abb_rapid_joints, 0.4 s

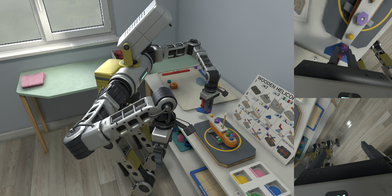R joints 132 82 -103 110 106 -115 31, 331 -399 340, 0 0 -100, 0 -100 0, 110. L joints 91 45 -101 107 88 -80 27, 426 178 123, 0 0 -100, -57 -82 0, 25. Torso joints 392. Base. Camera 476 -904 917, -30 77 -57, 94 34 -4
T_ROB_R: MoveAbsJ [131.8,82.1,-102.8,109.8,105.9,-114.8,30.5], vmax, fine, tool0;
T_ROB_R: g_MoveTo 110.0;
T_ROB_L: MoveAbsJ [90.8,44.7,-101.3,106.5,87.5,-79.7,27.4], vmax, fine, tool0;
T_ROB_L: g_MoveTo 25.4;
Set_torso [392.2];
Set_base [0.0,0.0,0.0];

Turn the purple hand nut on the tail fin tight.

T_ROB_R: MoveAbsJ [134.4,81.9,-105.4,109.5,106.2,-114.7,30.4], vmax, fine, tool0;
T_ROB_L: MoveAbsJ [91.9,44.5,-102.5,106.7,87.9,-79.0,-22.4], vmax, fine, tool0;
T_ROB_L: g_MoveTo 18.6;
Set_torso [390.1];
Set_base [-0.1,0.0,0.0];
